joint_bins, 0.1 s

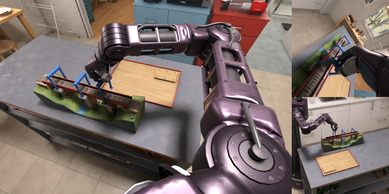R joints 86 56 -80 123 63 -70 31, 486 -135 240, 11 -15 -98, 81 59 0, 7, tips 12 29 104, 20 49 105, 5 48 106, -9 36 47, -18 35 43. Torso joints 736. Base. Head -37 53. Camera 110 -47 599, 48 -36 -80, -60 -80 0

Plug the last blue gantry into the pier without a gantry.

126 129 127 129 125 130 126 0 128 128 128 128 128 128 128 128 128 128 128 128 128 128 128 128 128 128 128 128 128
